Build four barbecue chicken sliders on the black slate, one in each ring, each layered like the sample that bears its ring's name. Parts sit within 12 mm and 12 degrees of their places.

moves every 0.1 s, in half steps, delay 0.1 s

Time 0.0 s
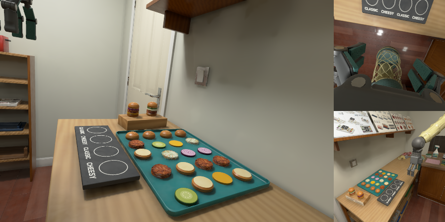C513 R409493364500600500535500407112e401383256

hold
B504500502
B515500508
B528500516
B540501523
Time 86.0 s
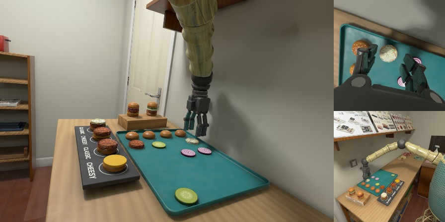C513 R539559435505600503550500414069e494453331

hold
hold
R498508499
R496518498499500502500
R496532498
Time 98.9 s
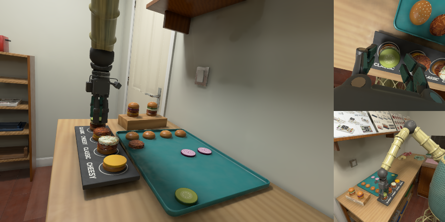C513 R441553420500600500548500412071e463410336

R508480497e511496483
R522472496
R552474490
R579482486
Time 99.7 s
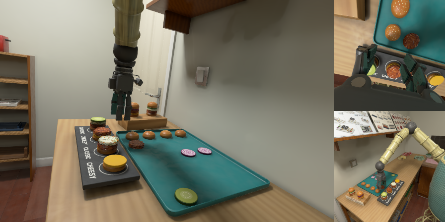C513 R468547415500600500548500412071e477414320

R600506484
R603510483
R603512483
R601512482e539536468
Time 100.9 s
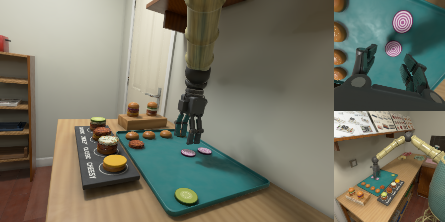C513 R528557404500600500548500412071e497435306

R513510500
R503506499
hold
hold
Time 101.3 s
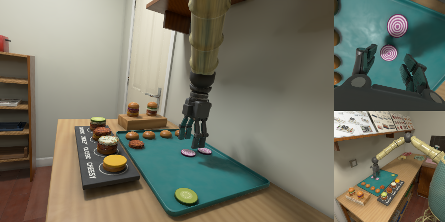C513 R531559404500600500548500412071e499438306

R499498502
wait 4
R497500501
hold
hold
hold
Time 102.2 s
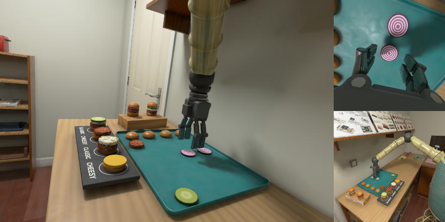C513 R531559404500600500548500412071e499438306

R497508501
R494518499
R496532500e508518502
R498538499
R501534498
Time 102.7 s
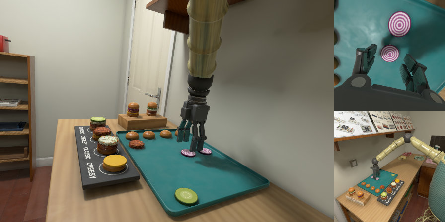C513 R530563404500600500548500412071e499440307

R500522500
R499512502
hold
hold
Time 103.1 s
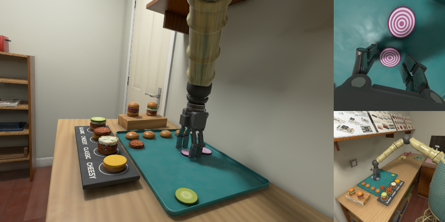C513 R530569404500600500548500412071e500443308

R498500499500500500478
R498500499
hold
hold
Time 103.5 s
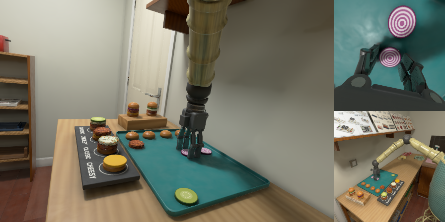C513 R530569404500600500548500412053e500443308

hold
R500496500
R500490500
R498476499
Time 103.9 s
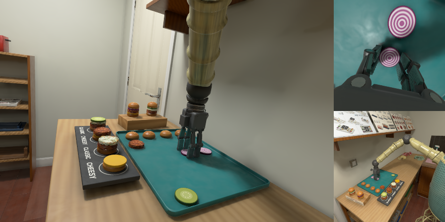C513 R530569404500600500548500412051e500443308

R491462500
R461454498e488464485
R426456496e479450485
R406460495e473446491
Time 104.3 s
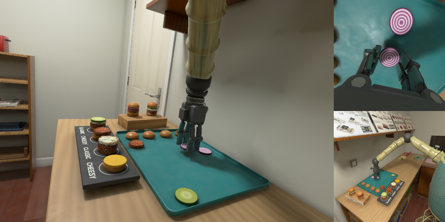C513 R527561404500600500548500412051e498438306

R399464496
R397470495
R398474493e468450502
R396474492e468456502
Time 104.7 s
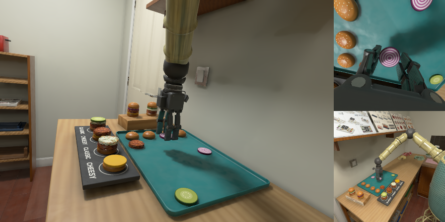C513 R506554402501600500548500412051e491425305

R396476492e465456507
R395478494e463456511
R395478494e461458514
R395482494e459460515
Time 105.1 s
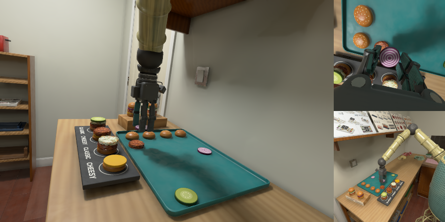C513 R481548401501600500548500412051e481412308

R396484492e460462518
R403490493e461468520
R415494495e465474520
R437500497e475486519
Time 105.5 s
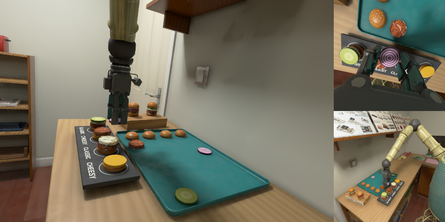C513 R459545399501600500548500412051e472404312

R462504499
R482506500
R494504499
R498502499
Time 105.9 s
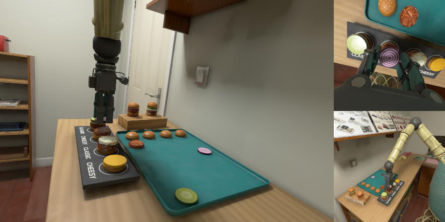C513 R452546399500600500548500412051e469403314

hold
hold
R500514500
R498526499
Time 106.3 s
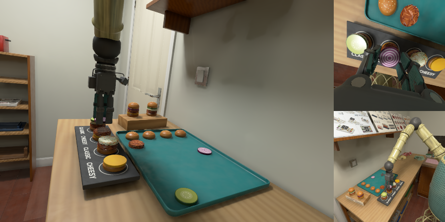C513 R452547399500600500548500412051e470404315

R497532501
R499530502e503514520
R500522500e504512513
R501510498500500500520
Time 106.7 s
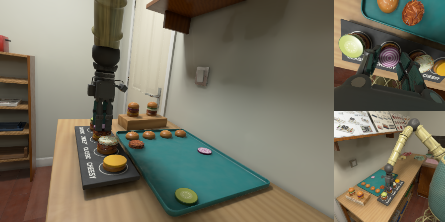C513 R452553399500600500548500412051e470406319

R500502500
hold
hold
hold
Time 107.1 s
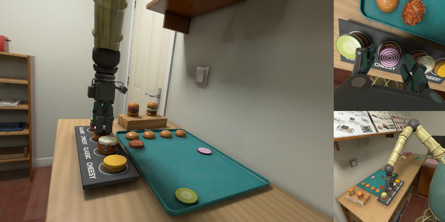C513 R452554399500600500548500412072e470407319

R498496499
R501490498
R509482491
R522476482500502500500
R539476468500508500500e515490452
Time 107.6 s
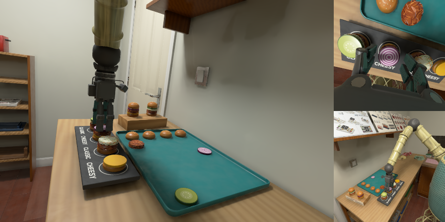C513 R452552398500600500548500412071e470405317

R553482457500516500500e518490442
R562488453500526500500e512490446
R563492451500532500500e507488450
R560494452500536500500e505488455
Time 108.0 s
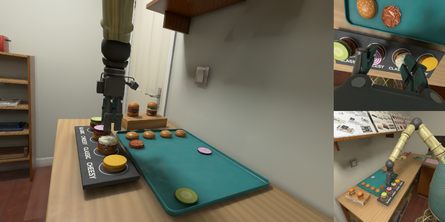C513 R463548389500600500537500407071e473403306

R560496452498538499500e503490459
R563498451498536499500
R563500451500536500500
R562500453500536500500e501492462
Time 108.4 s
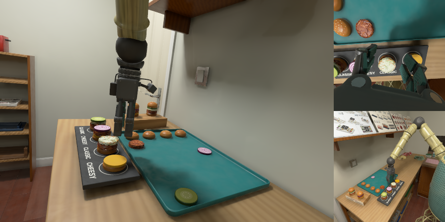C513 R479547377500600500507500400071e475401293

R562500453498536499500e503496468
R562502453498538499500e503496468
R560504452499538497500e504498471
R561506450501536498500e503498472
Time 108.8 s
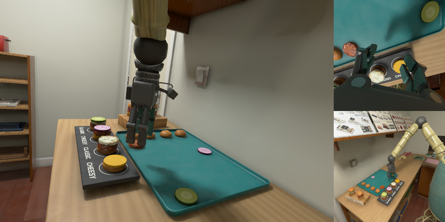C513 R492547367500600500479500402071e476401286

R563506451500536500500e503500477
R562508453498536499500e505504480
R562512453498536499500
R560516452500536500500
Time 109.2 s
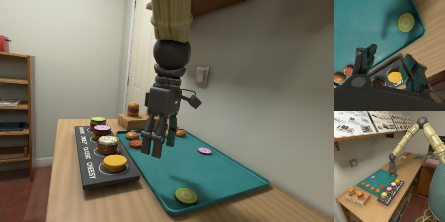C513 R504549358500600500456500410071e477401281

R558518453500536500500
R556524457498536499500e512512495
R551530461498536499500e515516501
R536530473498530499500e513514509
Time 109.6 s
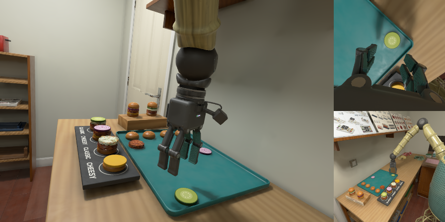C513 R517553347499600500433500426071e480403278

R519526485501520498500
R507518495501510498500
R501508498
hold
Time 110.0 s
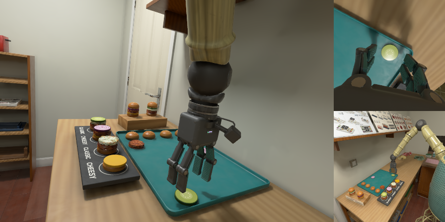C513 R523559343500600501422500438072e482406279

hold
hold
R499508502
R498518504
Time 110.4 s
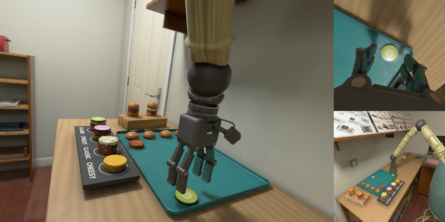C513 R523559343500600500422500438072e482406280

R498532504
R499540502
R500534500
R500522500
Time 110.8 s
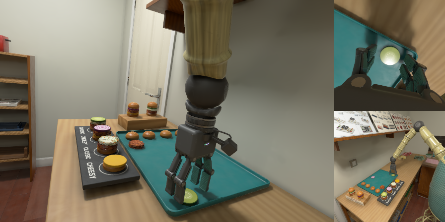C513 R523567343500600500422500438072e485410285

R498512499
R497504501
hold
hold
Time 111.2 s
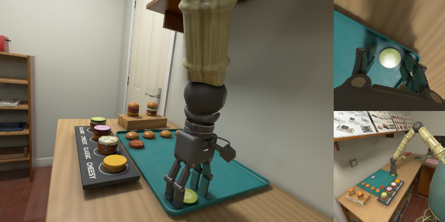C513 R522569343500600500422500438072e486411286

R500500500500500500476
hold
hold
hold
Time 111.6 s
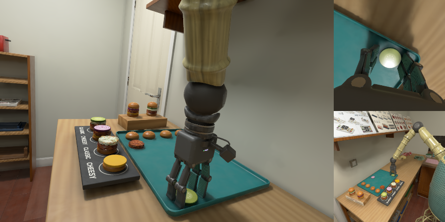C513 R522569343500600500422500438054e486411286

hold
R500498500
R500490500e497496492
R497474501e492488485
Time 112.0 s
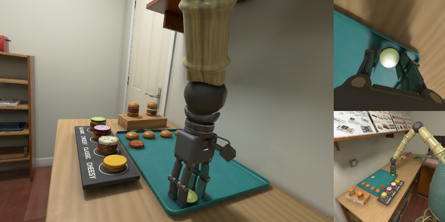C513 R523568343500600500422500438049e485411285

R494460504e485480481
R480458512500492500500e480476487
R465462520500484500500e479476494
R455468527498474499500e481478497
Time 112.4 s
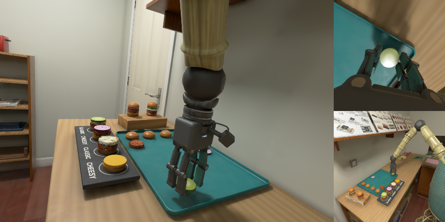C513 R520561345500600501425500434048e483407283

R450472528498466499500
R452476529500464500500
R450480528499464502500
R450480528499464502500
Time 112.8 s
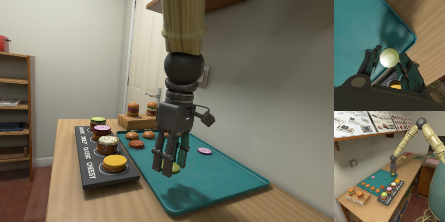C513 R508554352500600500446500416048e478402283

R449480530502464501500e494494495
R448482532502464501500e496496496
R447484529500462500500e497496501
R449484530500462500500e496496503
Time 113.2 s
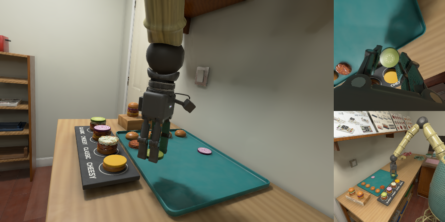C513 R497550358501600500471500404048e476400283

R448484532500464500500e496498504
R447486529499464502500e496500507
R447486529499464502500e498500508
R449486530500464500500e500500509
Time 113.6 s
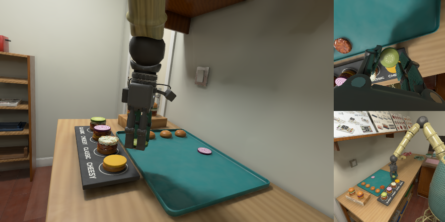C513 R487547364500600500495500400048e475400284

R448488532500464500500
R446490531502464501500
R446490531501464503500
R447492529499462502500
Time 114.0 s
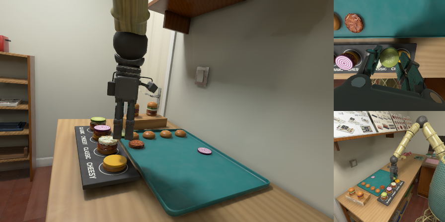C513 R475545371500600500522500403048e474399288

R450494528500464500500e503506520
R458500526500472500500e504508518
R468504519500480500500
R483506512502488501500
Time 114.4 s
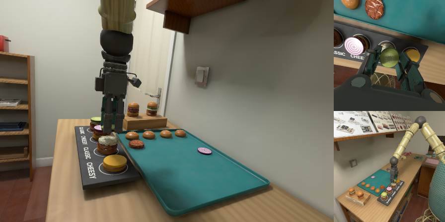C513 R465544377500600500545499411048e474400292

hold
R498502499
hold
hold
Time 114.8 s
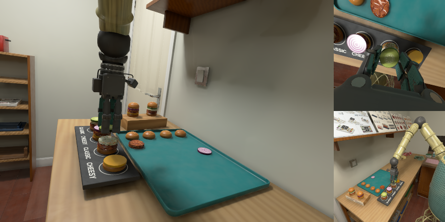C513 R464545377500600500548500412048e474401294

hold
R500512500
R500526500
R500532500
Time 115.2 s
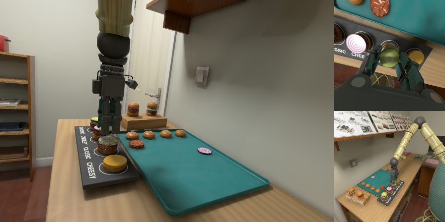C513 R464547377500600501548501412048e475401294

R499530502
R498520499e505510516
R498510499500500500523e505506507
Re501502503
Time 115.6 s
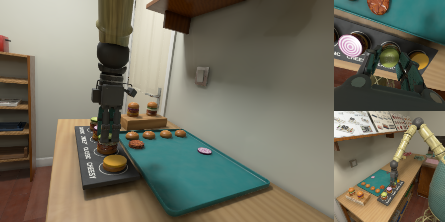C513 R463553377500600500548500412052e476403299

R500500500
hold
hold
R500496500
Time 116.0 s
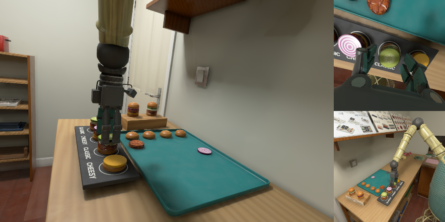C513 R464553377500600500548500412071e476403299

R501490503
R504476509
R510464521e502498487
R524468550e511512505
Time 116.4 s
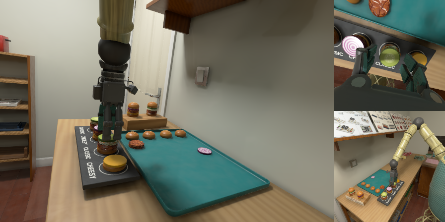C513 R465548380500600501548500412071e475402297

R538482580e517528533
R547500598e519540555
R549510601e519546564
R549516599e519552568
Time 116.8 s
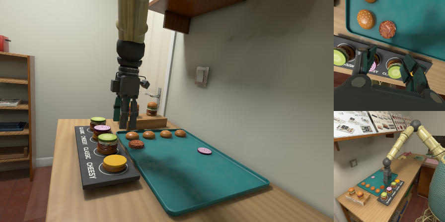C513 R473546396500600500548500412071e478407303

R549520597e517554569
R549526597e514558570
R548530596e511560571
R544532590e509560567
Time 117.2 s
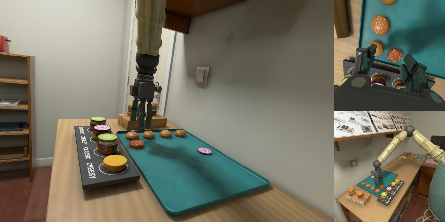C513 R484551417499600500548500412071e482420318

R539532578e507558562
R527528557e504546545
R518522536
R509514518
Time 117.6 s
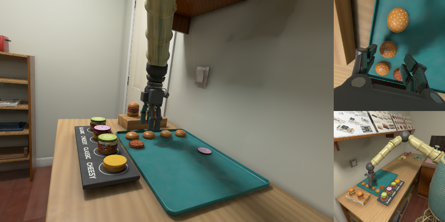C513 R491557432499600500548500412071e484432331

R502508505
hold
hold
hold
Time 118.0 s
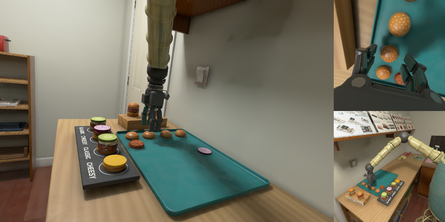C513 R492559433500600500548500412071e484434333

hold
R498508499
R496518498
R497530496
R499538497
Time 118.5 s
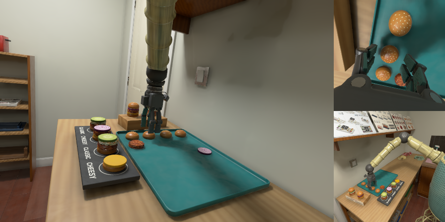C513 R491562433500600500548500412071e484435333

R500534500
R499522502e505516507
R499510502e505510503
R498504499e502504501
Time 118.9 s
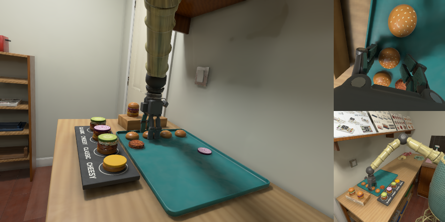C513 R491568433500600500548500412071e485439335

hold
hold
R500498500500500500478
hold
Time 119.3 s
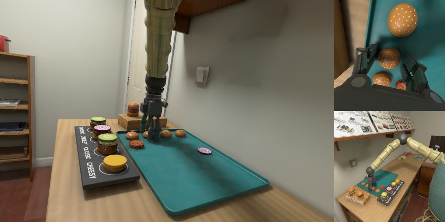C513 R491568433500600500548500412071e485439335

hold
R499500502
hold
R500496500
